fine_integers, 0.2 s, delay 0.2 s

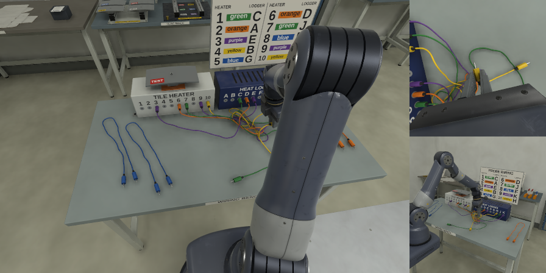R 506 -190 90, 3 -25 -97, -98 -18 1, 13. Base. Head -9 50. Camera 17 160 648, 63 -11 -77, -15 -99 1
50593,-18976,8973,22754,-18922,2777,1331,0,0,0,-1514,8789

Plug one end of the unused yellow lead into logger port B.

56257,-14926,9455,27263,-12519,3818,46,-3,1,0,-1514,8786
